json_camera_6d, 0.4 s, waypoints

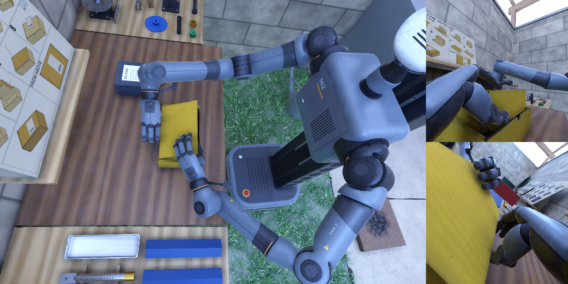R -221 -30 878, -14 68 72, 12 73 -67, 40, tips 17 19 123, 26 75 125, 6 75 124, -15 75 121. L -70 2 823, -3 -72 69, 54 57 61, 50, tips 17 -14 124, 27 -80 125, 6 -80 125, -16 -80 121. Base. Camera 1636, 16 -38 -91
{"right": {"position": [-0.221, -0.030, 0.878], "rotation": [0.983, 0.012, 0.183, 0.116, 0.734, -0.670], "gripper": 0.040, "thumb": [0.017, 0.019, 0.123], "index": [0.026, 0.075, 0.125], "middle": [0.006, 0.075, 0.124], "ring": [-0.015, 0.075, 0.121]}, "left": {"position": [-0.070, 0.002, 0.823], "rotation": [0.838, -0.394, -0.377, 0.545, 0.570, 0.615], "gripper": 0.050, "thumb": [0.017, -0.014, 0.124], "index": [0.027, -0.080, 0.125], "middle": [0.006, -0.080, 0.125], "ring": [-0.016, -0.080, 0.121]}, "base": [0.000, 0.000, 0.000]}

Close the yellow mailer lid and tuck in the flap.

{"right": {"position": [-0.221, -0.078, 0.839], "rotation": [0.978, 0.125, 0.169, 0.054, 0.630, -0.775], "gripper": 0.009, "thumb": [0.019, 0.045, 0.116], "index": [0.025, 0.058, 0.121], "middle": [0.006, 0.066, 0.122], "ring": [-0.015, 0.070, 0.121]}, "left": {"position": [-0.064, 0.001, 0.824], "rotation": [0.745, -0.444, -0.498, 0.667, 0.530, 0.524], "gripper": 0.073, "thumb": [0.014, 0.001, 0.123], "index": [0.028, -0.089, 0.125], "middle": [0.006, -0.091, 0.125], "ring": [-0.017, -0.094, 0.121]}, "base": [0.000, 0.000, 0.000]}
